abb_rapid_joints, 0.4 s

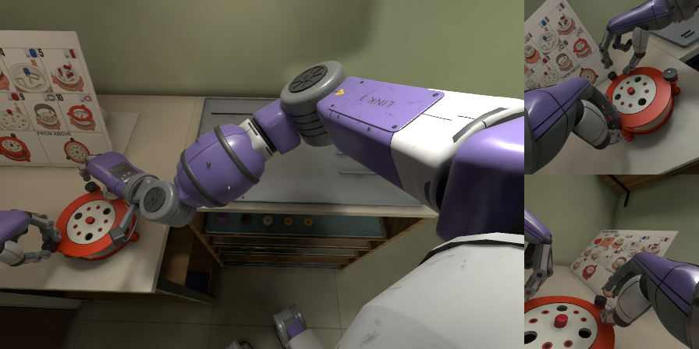R joints 84 13 -109 92 -28 -56 129, 512 150 75, 44 51 -74, 81 14 58, 31, tips 15 24 124, 24 70 126, 7 70 125, -10 40 66. L joints 110 75 -122 117 47 -27 38, 432 265 68, 1 0 -100, -88 47 -1, 14, tips 16 -31 124, 25 -60 126, 6 -60 125, -10 -43 56. Torso joints 463. Base. Head -29 60. Camera 129 -33 533, 44 -25 -86, -49 -87 0
T_ROB_R: MoveAbsJ [84.1,13.5,-109.2,92.4,-28.1,-56.4,128.7], vmax, fine, tool0;
T_ROB_R: g_MoveTo 30.6;
T_ROB_R: Set_thumb [15.1,24.3,124.1];
T_ROB_R: Set_index [23.9,70.1,125.8];
T_ROB_R: Set_middle [6.6,69.8,125.2];
T_ROB_R: Set_ring [-10.1,40.1,66.0];
T_ROB_L: MoveAbsJ [110.2,75.4,-122.0,117.2,46.9,-26.7,37.7], vmax, fine, tool0;
T_ROB_L: g_MoveTo 14.1;
T_ROB_L: Set_thumb [16.2,-31.4,123.9];
T_ROB_L: Set_index [24.6,-60.5,125.8];
T_ROB_L: Set_middle [6.0,-60.5,125.1];
T_ROB_L: Set_ring [-10.1,-42.7,56.5];
Set_torso [462.7];
Set_base [0.0,0.0,0.0];
Set_head [-29.2,59.6];

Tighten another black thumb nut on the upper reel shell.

T_ROB_R: MoveAbsJ [83.7,13.3,-109.5,91.6,-28.3,-56.3,128.9], vmax, fine, tool0;
T_ROB_R: g_MoveTo 50.3;
T_ROB_R: Set_thumb [9.2,4.7,124.9];
T_ROB_R: Set_index [24.5,69.5,126.0];
T_ROB_R: Set_ring [-10.0,40.1,66.1];
T_ROB_L: MoveAbsJ [116.1,72.7,-127.6,107.9,100.1,-21.5,-28.6], vmax, fine, tool0;
T_ROB_L: g_MoveTo 0.6;
T_ROB_L: Set_thumb [15.2,-35.1,123.1];
T_ROB_L: Set_index [23.2,-55.8,123.9];
T_ROB_L: Set_middle [6.0,-58.4,124.0];
T_ROB_L: Set_ring [-10.1,-42.5,56.4];
Set_base [0.0,0.1,0.0];
Set_head [-29.3,59.6];
